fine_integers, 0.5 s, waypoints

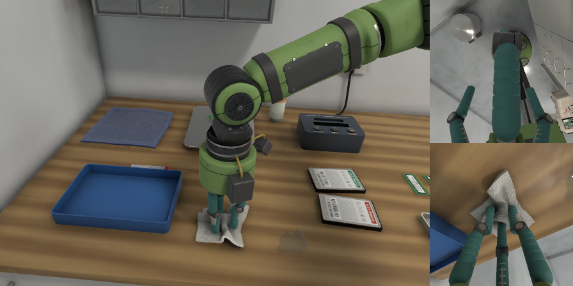R 348 -465 16, 0 0 -100, -99 12 0, 24. L 471 -73 291, 0 0 -100, 0 -100 0, 102. Camera 346 -107 401, 5 -84 -54, -100 -8 3
34799,-46452,1615,-20797,23486,-22,2441,47100,-7255,29121,31409,16,2,10200

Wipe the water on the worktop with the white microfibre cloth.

34793,-46449,1448,-20799,23485,24,2421,47146,-7303,29097,31414,15,-5,10200
